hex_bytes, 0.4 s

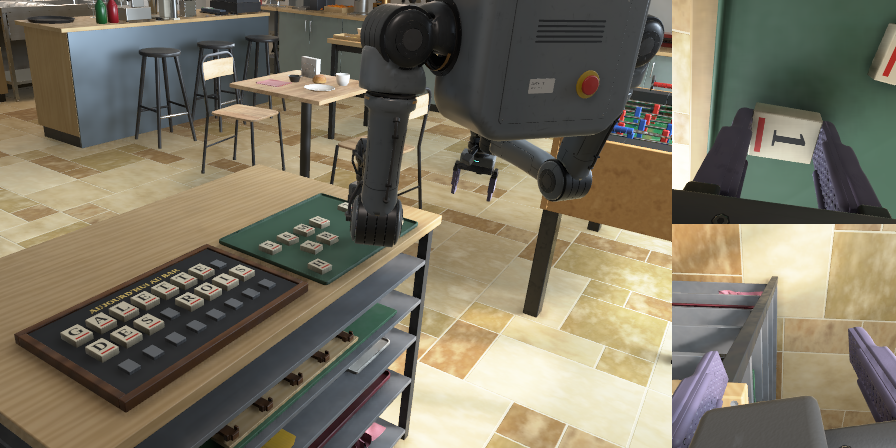R 429 630 1687, -2 100 7, 93 5 -37, 94. L 108 653 1438, 0 100 0, -84 0 55, 46. Base. Camera 688, 2 41 91, 100 -5 0

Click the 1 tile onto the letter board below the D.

800800800800800800000B1A9CA5F18008008008C9800800800
